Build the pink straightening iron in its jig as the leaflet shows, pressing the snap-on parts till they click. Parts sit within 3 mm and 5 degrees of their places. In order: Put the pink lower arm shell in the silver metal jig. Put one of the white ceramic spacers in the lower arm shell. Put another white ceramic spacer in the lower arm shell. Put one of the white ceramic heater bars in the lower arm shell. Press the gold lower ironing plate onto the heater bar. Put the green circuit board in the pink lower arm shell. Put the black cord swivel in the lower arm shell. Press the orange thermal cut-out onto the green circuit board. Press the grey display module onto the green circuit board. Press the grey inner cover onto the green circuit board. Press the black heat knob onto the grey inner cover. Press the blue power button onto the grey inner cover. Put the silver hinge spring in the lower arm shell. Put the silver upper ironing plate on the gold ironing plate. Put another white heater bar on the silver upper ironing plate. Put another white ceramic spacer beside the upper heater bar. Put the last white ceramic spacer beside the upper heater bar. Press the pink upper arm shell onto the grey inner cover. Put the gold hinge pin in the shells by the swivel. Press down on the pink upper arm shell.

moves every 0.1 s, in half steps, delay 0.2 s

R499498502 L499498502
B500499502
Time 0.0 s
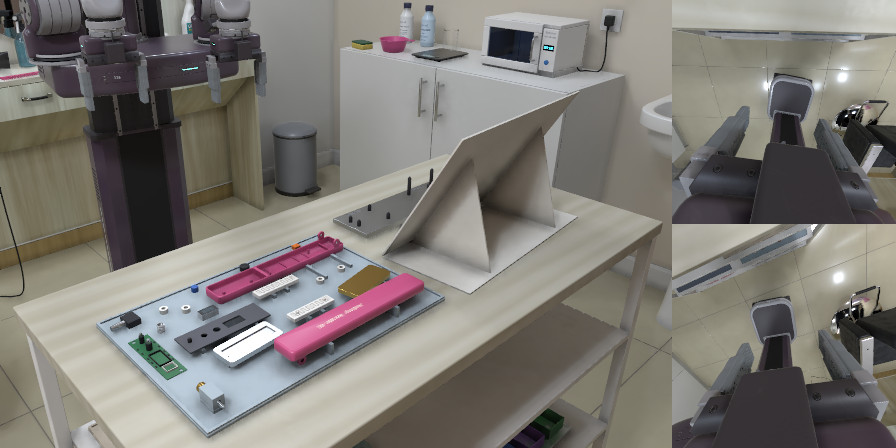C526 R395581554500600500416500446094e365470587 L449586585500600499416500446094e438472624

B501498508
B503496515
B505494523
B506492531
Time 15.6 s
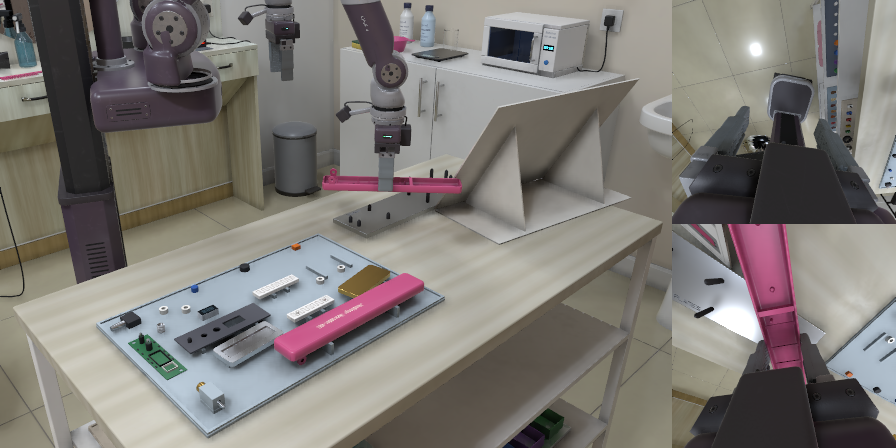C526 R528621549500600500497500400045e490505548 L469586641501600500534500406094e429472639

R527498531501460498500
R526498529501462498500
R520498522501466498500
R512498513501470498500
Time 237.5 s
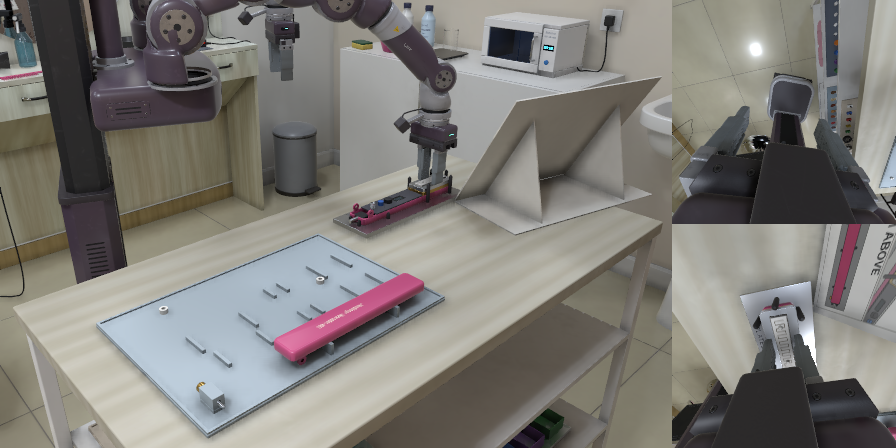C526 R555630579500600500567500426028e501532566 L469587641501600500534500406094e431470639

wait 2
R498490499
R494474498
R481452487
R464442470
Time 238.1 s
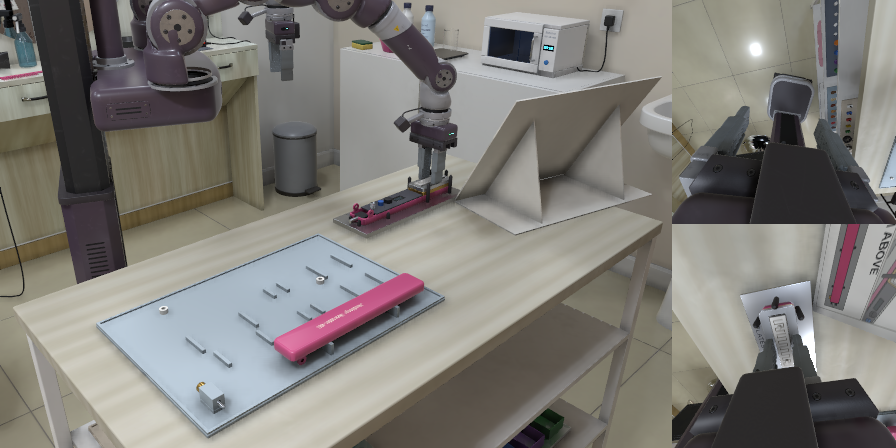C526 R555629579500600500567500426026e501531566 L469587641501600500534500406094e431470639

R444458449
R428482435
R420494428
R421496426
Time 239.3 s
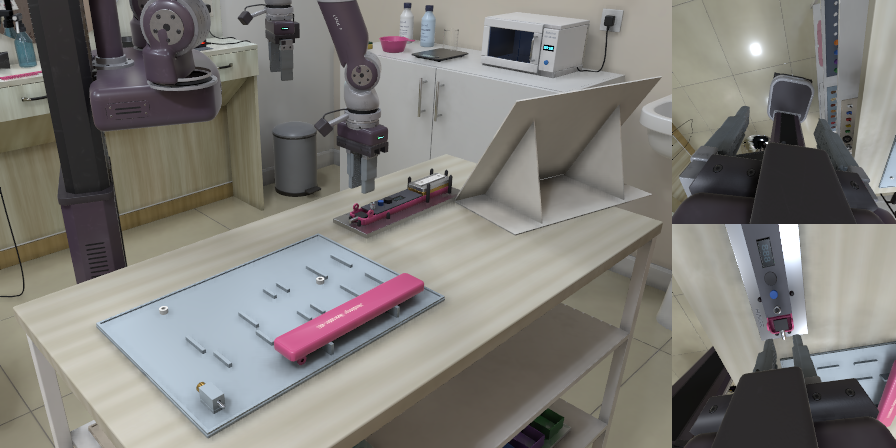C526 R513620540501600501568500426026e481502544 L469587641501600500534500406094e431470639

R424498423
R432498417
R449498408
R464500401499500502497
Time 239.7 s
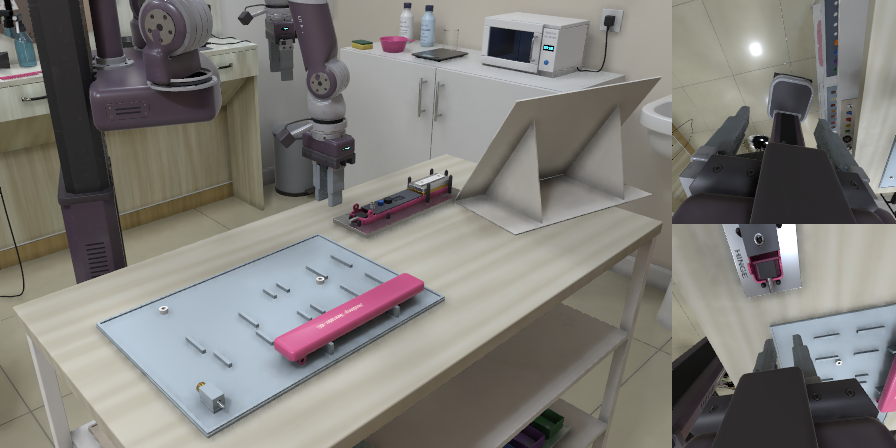C526 R498620523501600501568500426026e473499533 L469586641501600500534500406094e431470639

R483500398
R501500394
R508508397
R512518404
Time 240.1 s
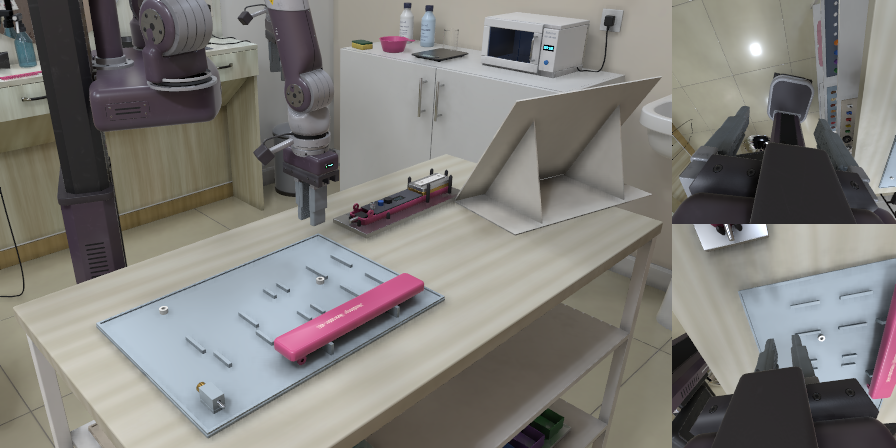C526 R492620499500600502568501426023e468501517 L469586641501600500534500406094e431470639

R509534429
R505546457496500499500
R501540481
R500524496
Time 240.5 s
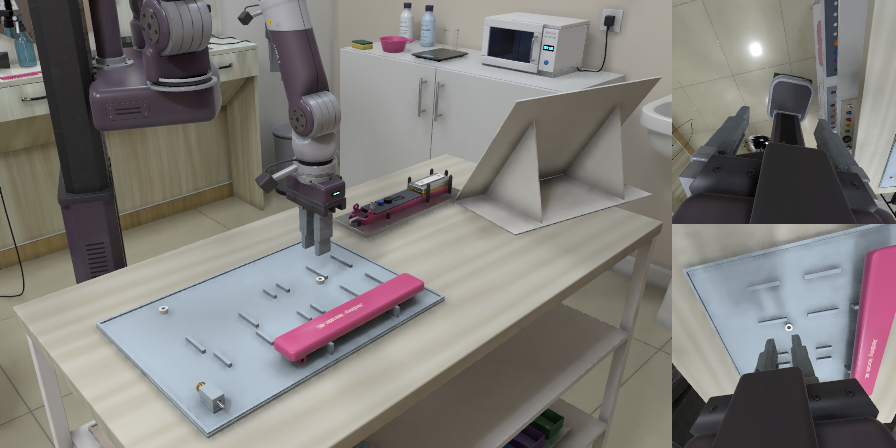C526 R494626484500600502568501427023e469507509 L469586641501600500534500406094e431470639

R497510501
R497502501
hold
hold
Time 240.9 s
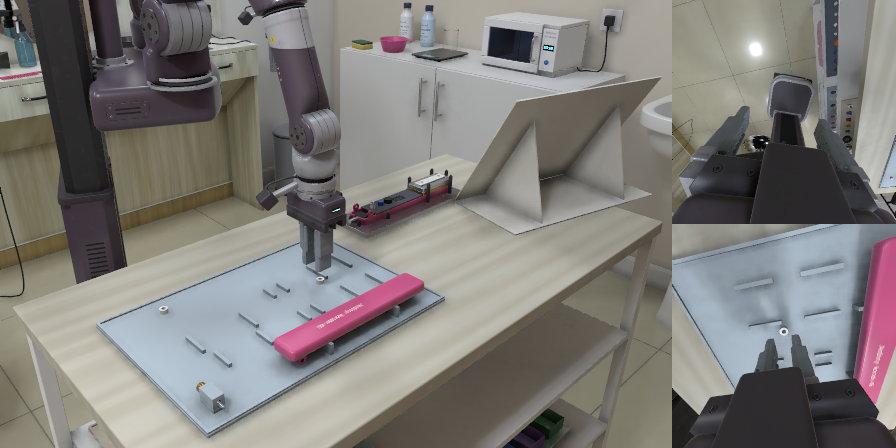C526 R494631483500600500568500426023e471512506 L469586641501600500534500406094e431470639

hold
R499510502
R499524502
R499532502
R500532500
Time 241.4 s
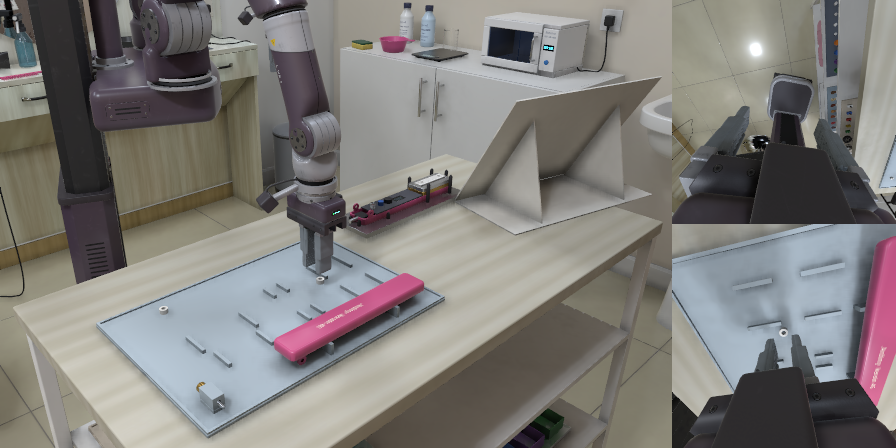C526 R494634483500600500568500426023e472515505 L469586641501600500534500406094e431470639

R499522502
R499512502498500499500
R497506501
R497500501
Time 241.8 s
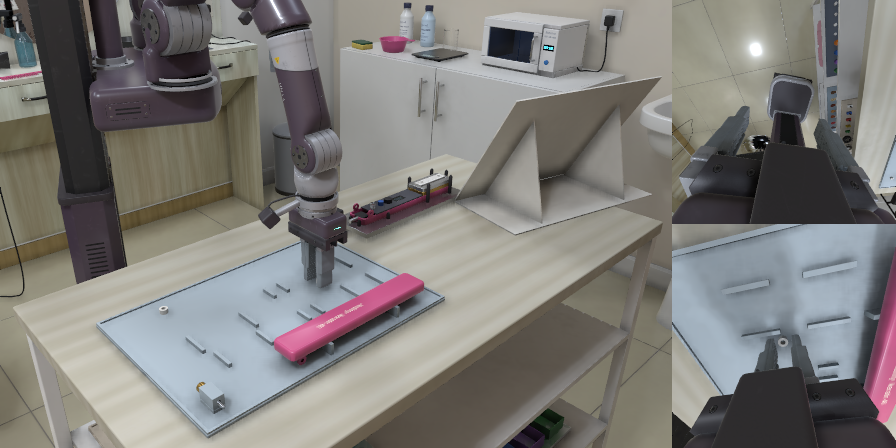C526 R495639483500600500568500426023e473519504 L469586641501600500534500406094e431470639

hold
R499498502500500500477
hold
hold
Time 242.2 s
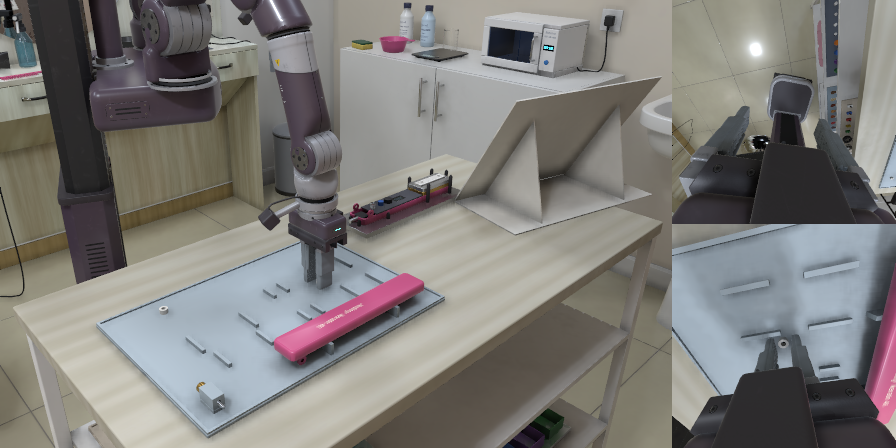C526 R495640483500600500568500427014e473520504 L469586641501600500534500406094e431470639

hold
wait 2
R497484501
R497464501
R497438501
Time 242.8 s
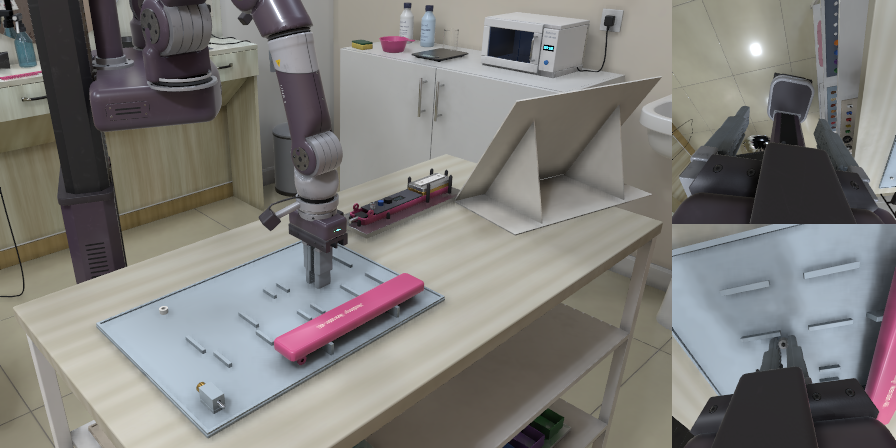C526 R495640483500600500568500427012e473520504 L469586641501600500534500406094e431470639

R497418508
R492424540
R486444574
R483470598
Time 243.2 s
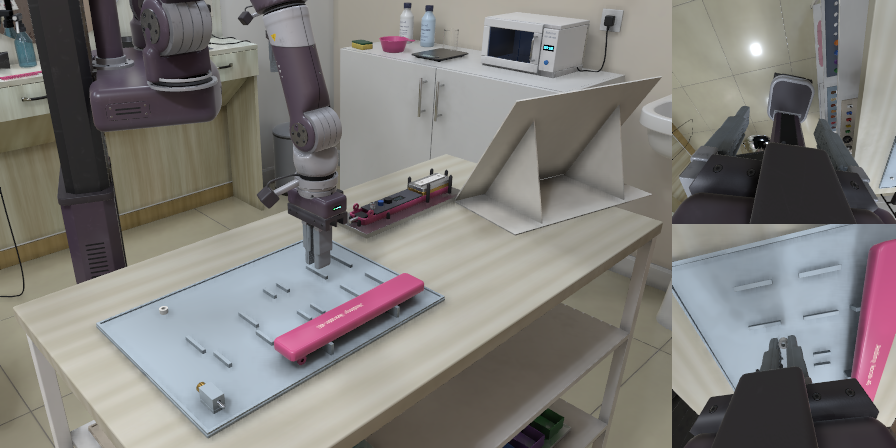C526 R495626484501600499568499426012e469506510 L469586641501600500534500406094e431470639

R485488610
R497498612
R511500609e512494564 Le502500501
R532500604
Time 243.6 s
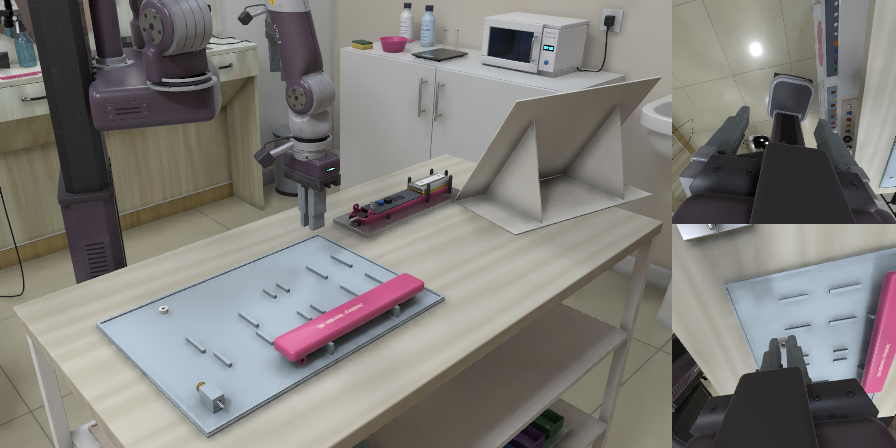C526 R492620502500600499568499426012e469500520 L469586641501600500534500406094e431470639

R551498598
R567500589
R576500582
R580500579
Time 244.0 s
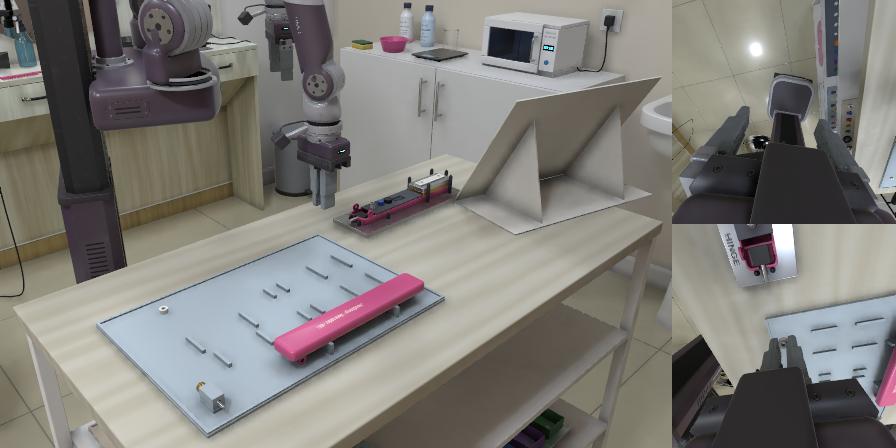C526 R499620524500600499568499426012e473499534 L469586641501600500534500406094e432470639

R580500579
R582500579
R582498579
R582498579
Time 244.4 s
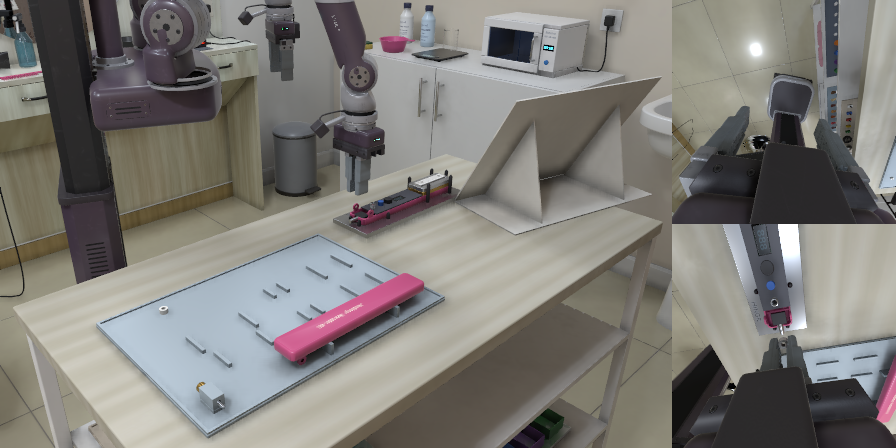C526 R515621541500600499568500426012e482503544 L469587641501600500534500406094e432470639

R580500579
R582500579
R582500577501502498500
R582500577
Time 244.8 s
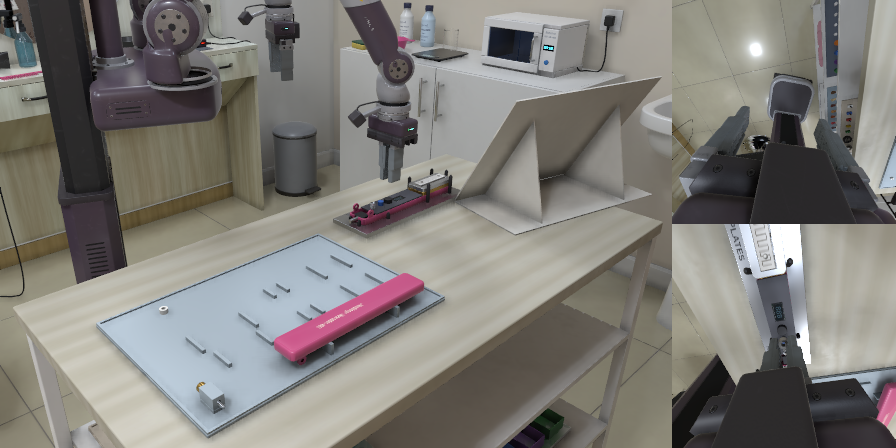C526 R533621558499600499568500426012e489509554 L469586641501600500534500406094e431470639

R580502579
R569506568
R553510552
R531514531
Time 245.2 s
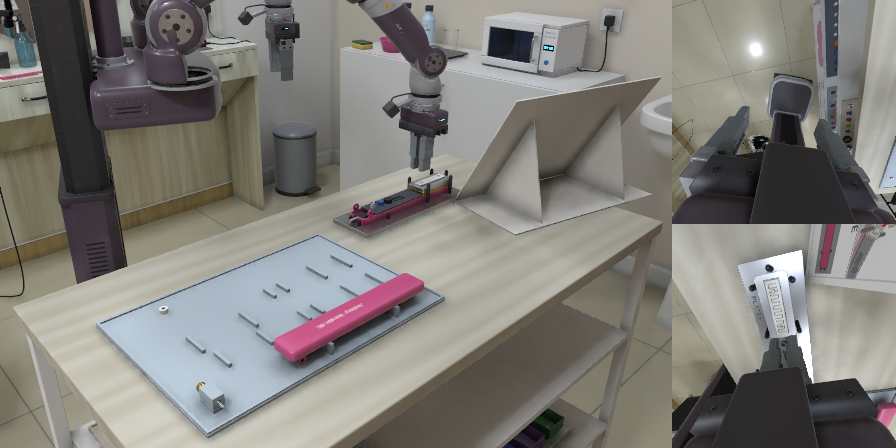C526 R552621576499600499567500426012e499524565 L469587641501600500534500406094e431470639

R510516514
R500512504
hold
hold
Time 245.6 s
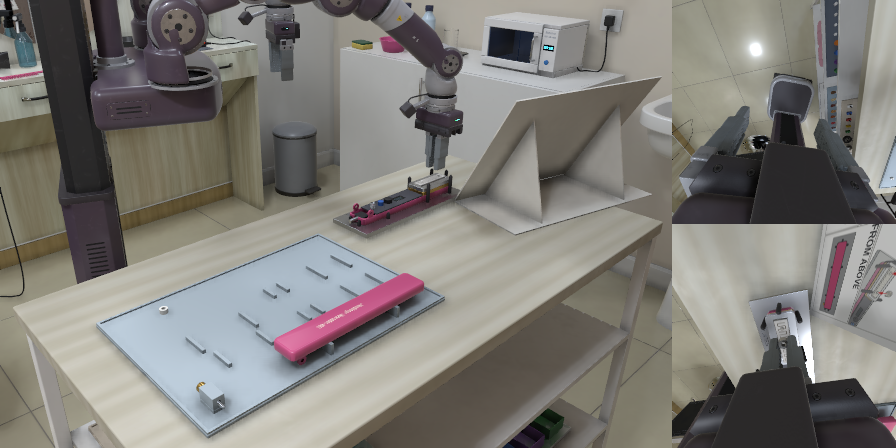C526 R558624582500600500567500426012e501530567 L469586641501600500534500406094e431470639

hold
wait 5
R499502502
R501506503e508506503 Le501500503
R501506503e509506503
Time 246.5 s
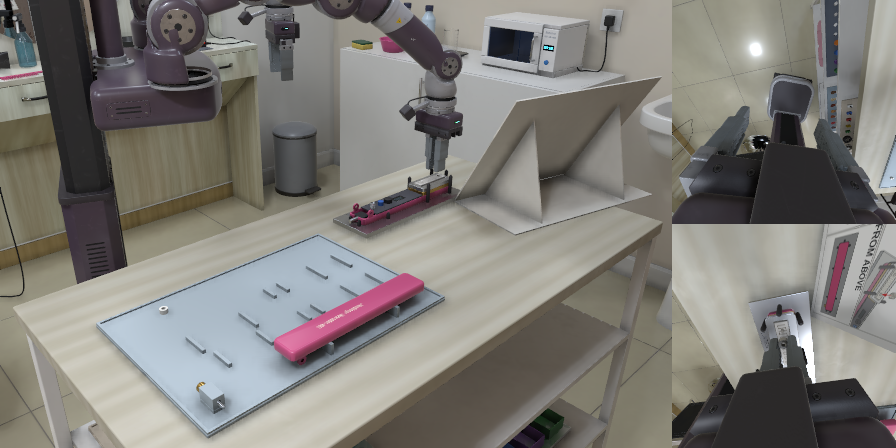C526 R558624582500600500567500426012e501530567 L469586641501600500534500406094e431470639

R501508503e506510502
R500510504e506514502
R502510505e508516503
R503510503e508516503
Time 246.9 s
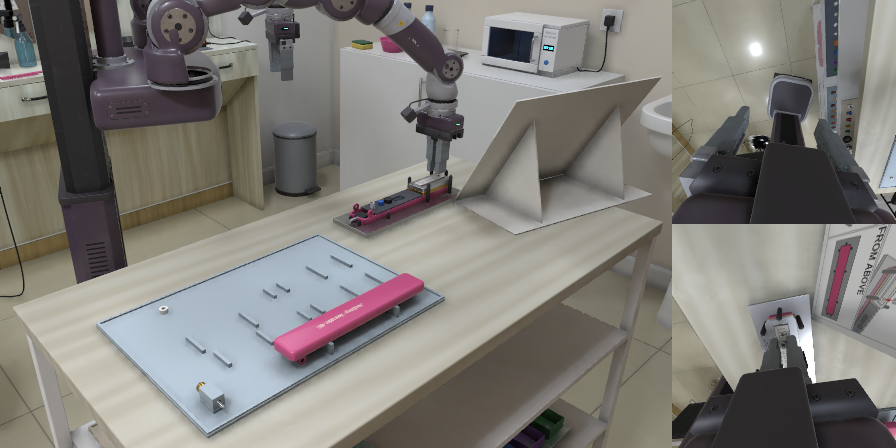C526 R559627583500600500567500426012e502532568 L469587641501600500534500406094e431470639

R501508503e506512502
R497506501 Le497502501
R498502499
R496500499
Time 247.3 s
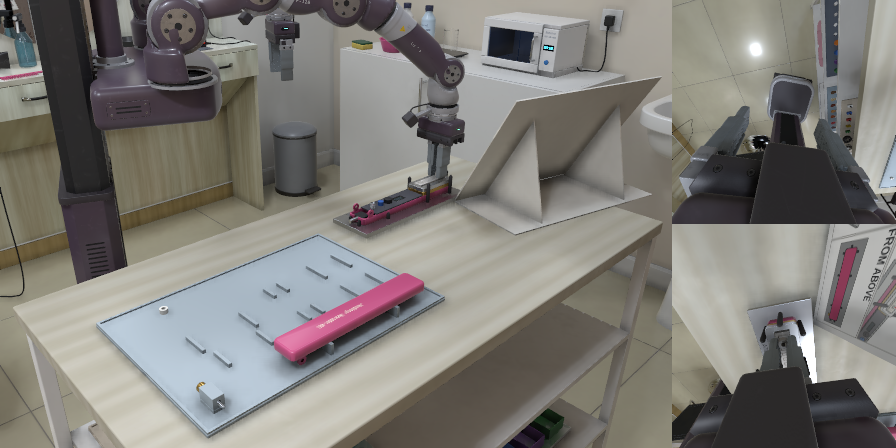C526 R560629584500600500567500426012e503534568 L469587641501600500534500406094e431470639

hold
hold
R498500499500500500510
R498500499500500500507
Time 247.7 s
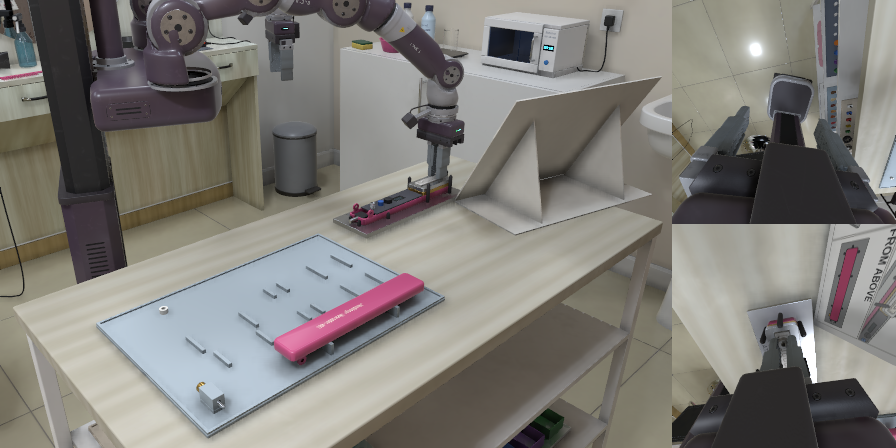C526 R560629583500600500567500426012e503534568 L469586641501600500534500406094e431470639

hold
hold
hold
hold
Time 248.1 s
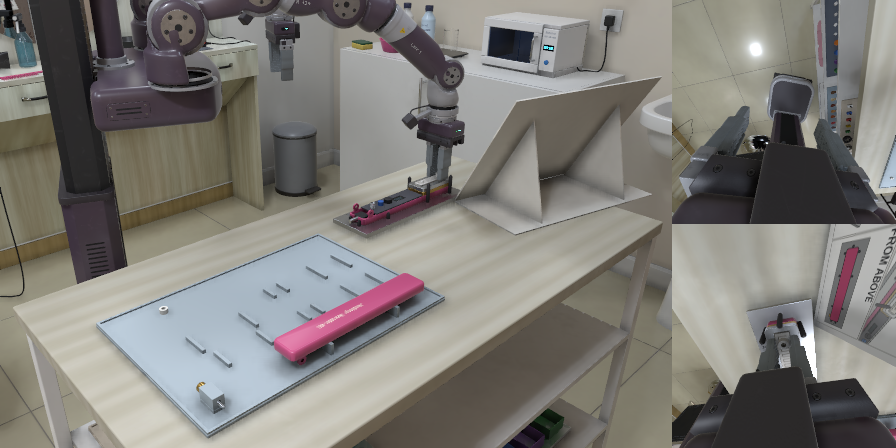C526 R560629583500600500567500426019e503535568 L469586641501600500534500406094e431470639

R496484499
R493470495
R478458479
R455456460
R434468441
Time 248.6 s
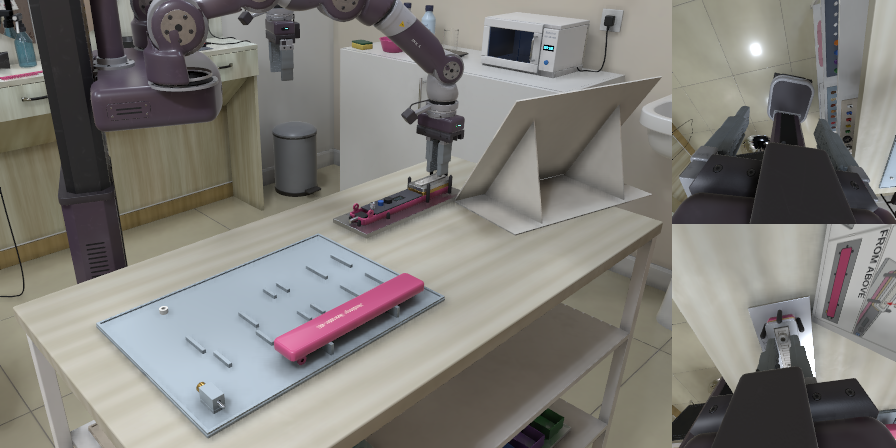C526 R559626582500600500567500426019e503532568 L469587641501600500534500406094e431470639

R421486430
R417494424
R418496423
R418498423
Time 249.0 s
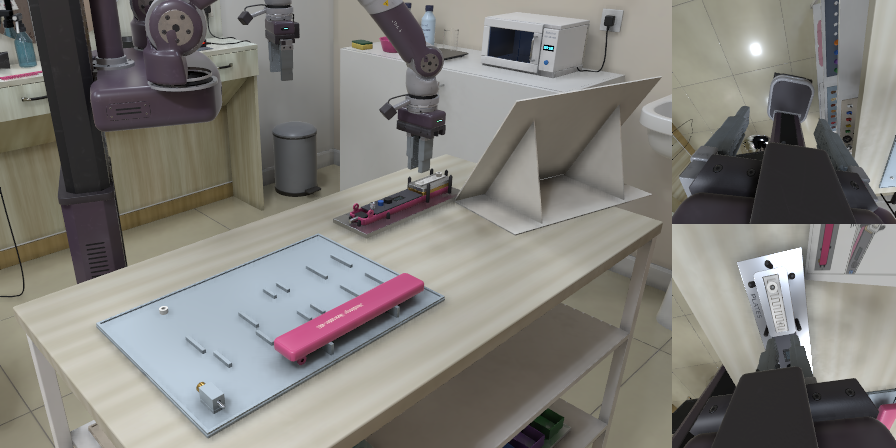C526 R545621569501600500567499426019e497516562 L469586641501600500534500406094e431470639

R417498424
R417498424
R417498424
R417498424499498502500
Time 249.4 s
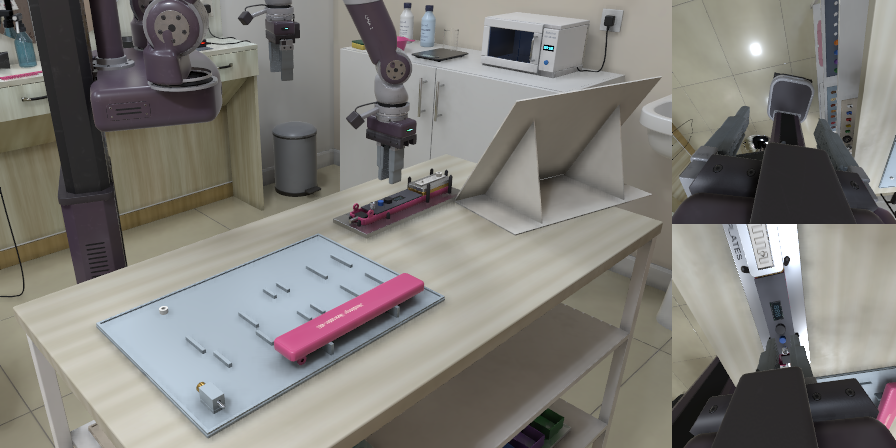C526 R526620551501600500567500426019e489504550 L469586641501600500534500406094e431470639

R417498424
R419498425
R419498425499500502503
R419498425
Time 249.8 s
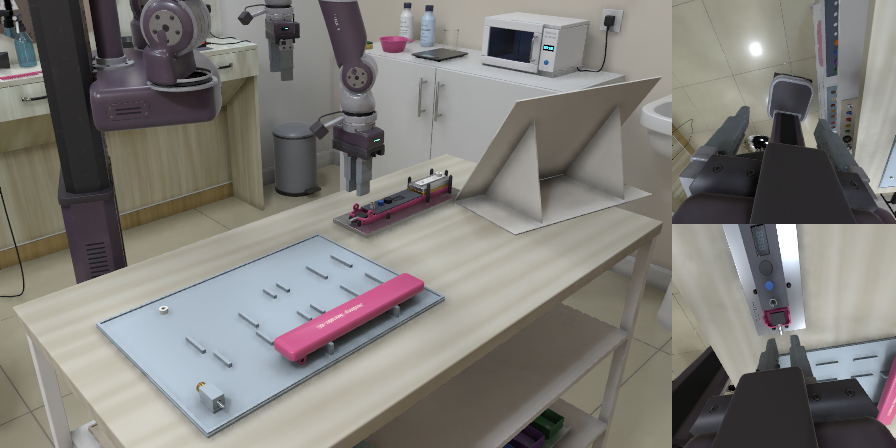C526 R511621536501600501568500426019e484500542 L469586641501600500534500406094e431470639

R417498424
R417498424
R419498425
R419498425
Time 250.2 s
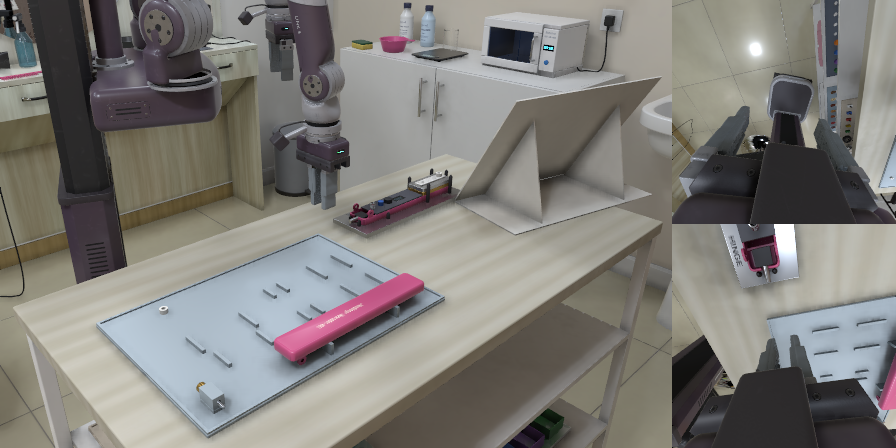C526 R495620520501600501568500426019e476497530 L469586641501600500534500406094e431470639

R419500425
R419500425
R419498425
R419498425
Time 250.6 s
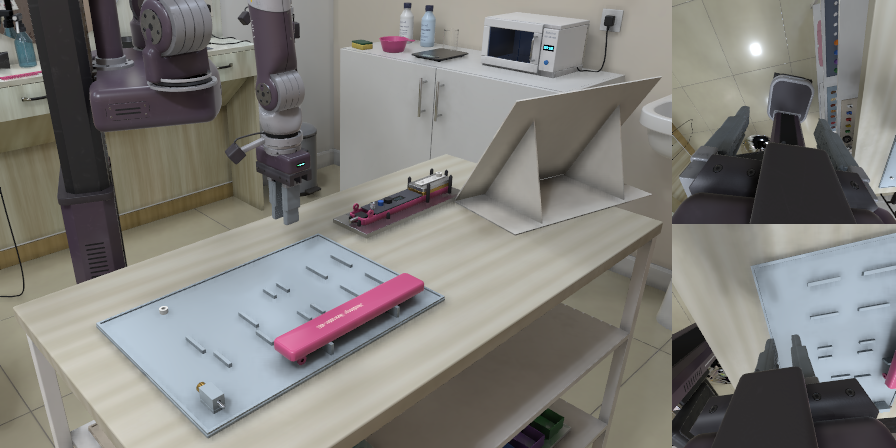C526 R476621502501600501568500426022e463496514 L469586641501600500534500406094e431470639

R420498423
R420500423
R418500423
R420498423
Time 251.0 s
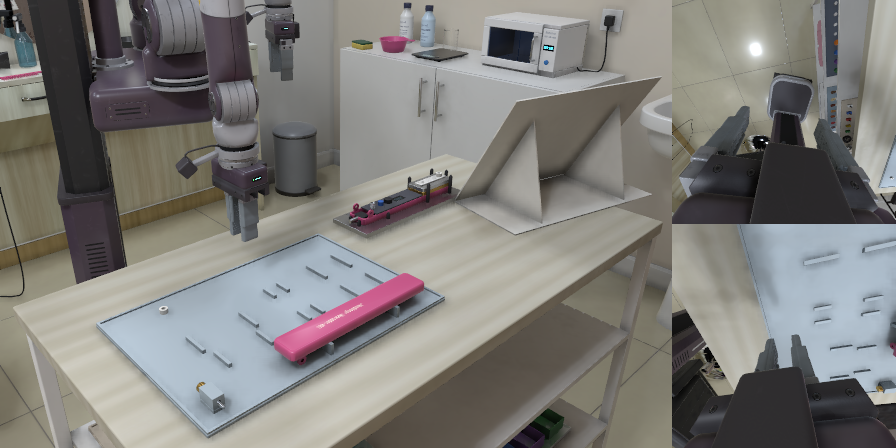C526 R459621485501600501568500426022e450497503 L469586641501600500534500406094e431470639

R420500423
R419506425
R426516430
R444534449
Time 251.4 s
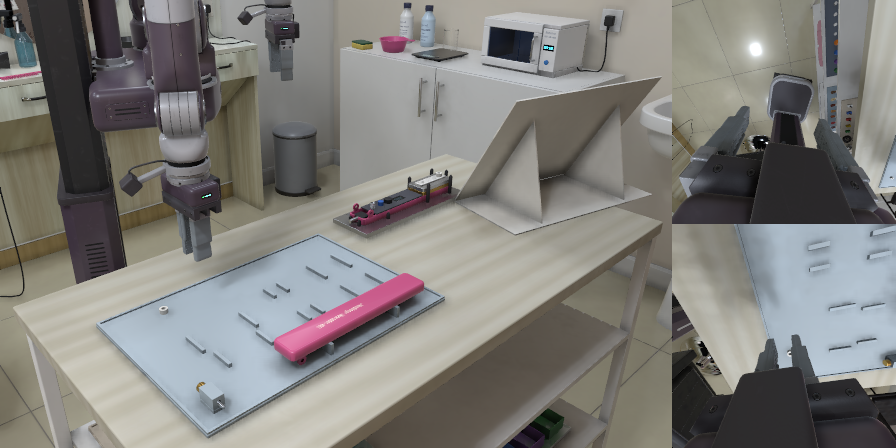C526 R444621471501600501568500426022e440498496 L469586641501600500534500406094e431470639

R466548470
R484542486
R495528496
R499512502498500499500
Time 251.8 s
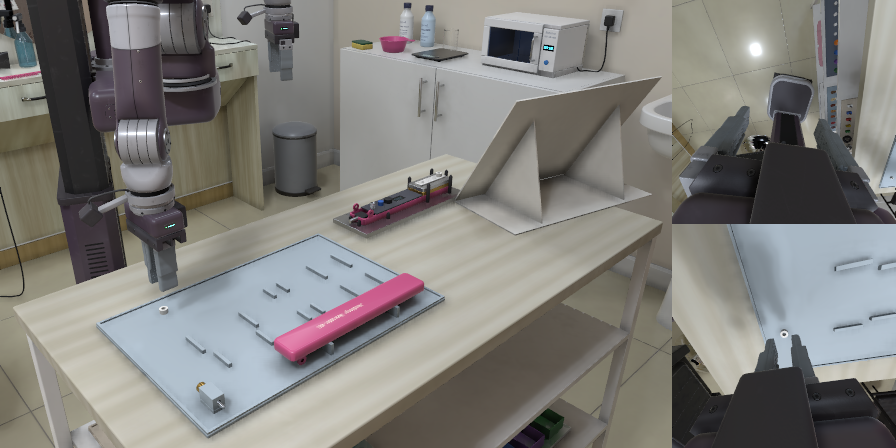C526 R433630461500600501568501426022e432508488 L469586641501600500534500406094e431470639

hold
hold
hold
hold
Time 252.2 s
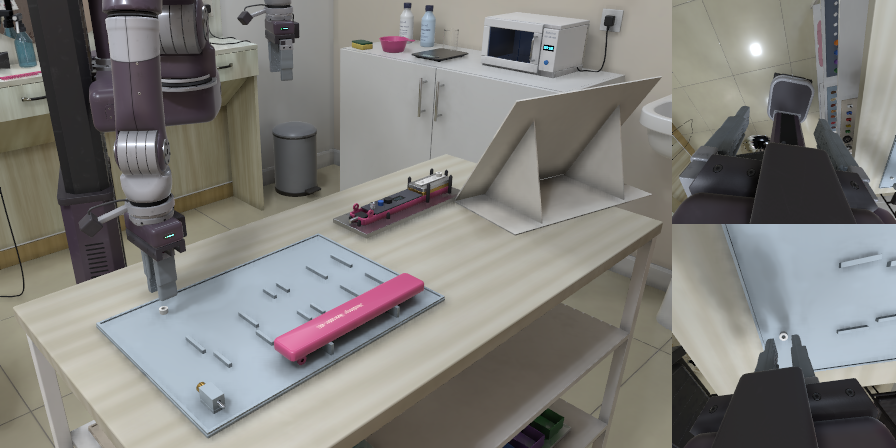C526 R433631461500600500568500426022e432510487 L469586641501600500534500406094e431470639

hold
hold
R501498503
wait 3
R499510502
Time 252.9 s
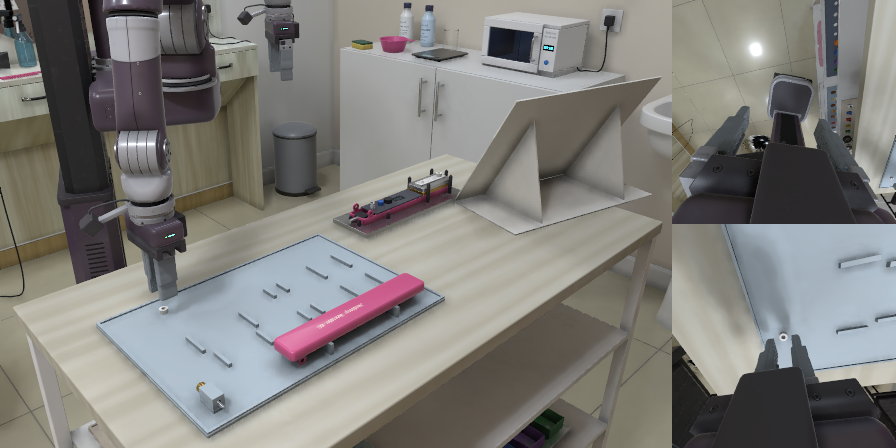C526 R434631461500600500568500426022e432510487 L469586641501600500534500406094e431470639

R497524501
R497530501
R497530501
R497522501
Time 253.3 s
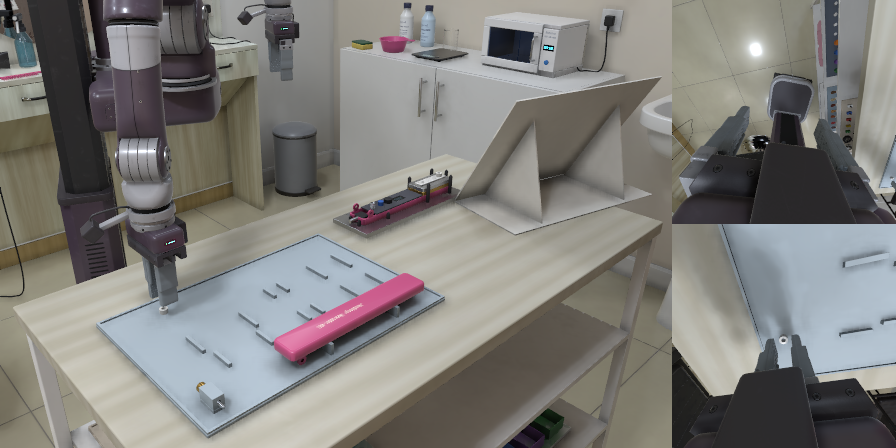C526 R433635461500600500568500426022e432512486 L469586641501600500534500406094e431470639

R497512501499498502500
R499504502
R499500502
hold
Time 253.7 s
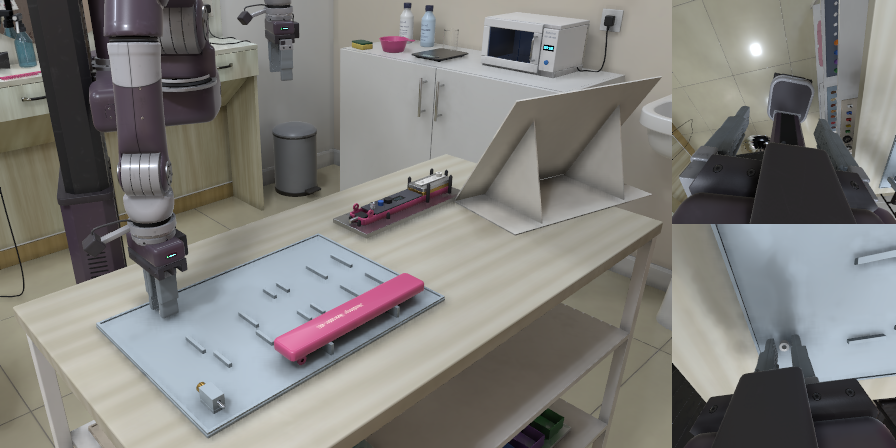C526 R433639461499600500568501427022e432516484 L469586641501600500534500406094e431470639

hold
R500498500498502499477
hold
R499498502500500500500
hold
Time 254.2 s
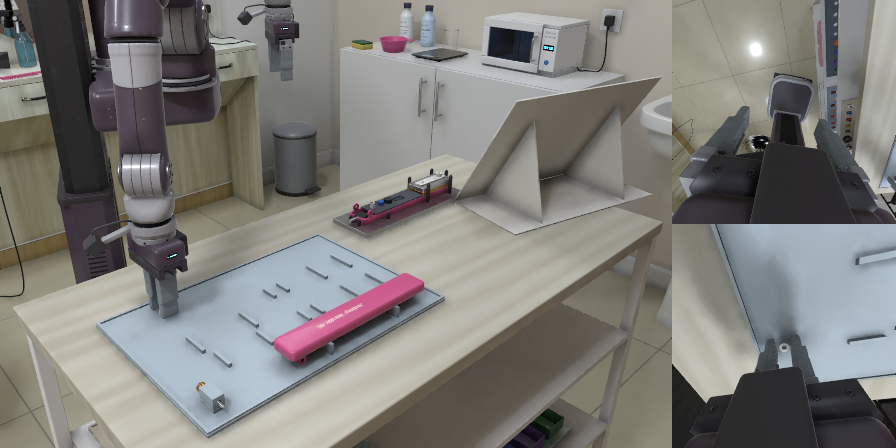C526 R433639461499600500568500426013e432517484 L469586641501600500534500406094e431470639

hold
hold
R499484502
R499466502
R501438503
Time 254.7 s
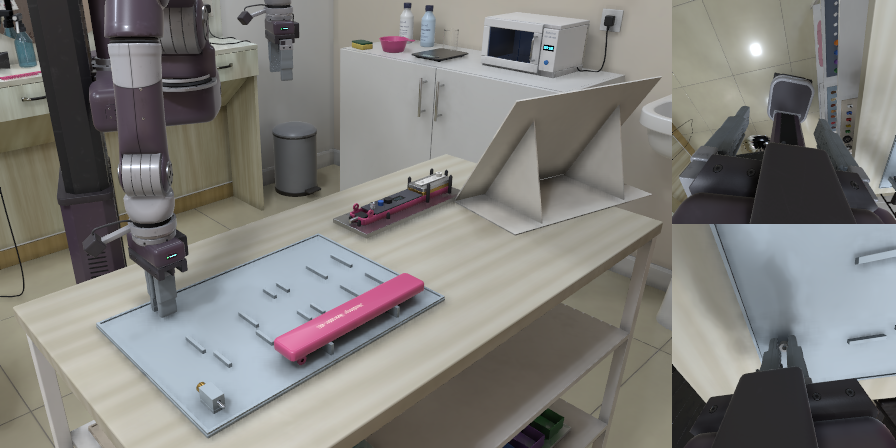C526 R433639461499600500568500427013e432516484 L469586641501600500534500406094e431470639

R506418507
R528426529
R551446553
R568470570
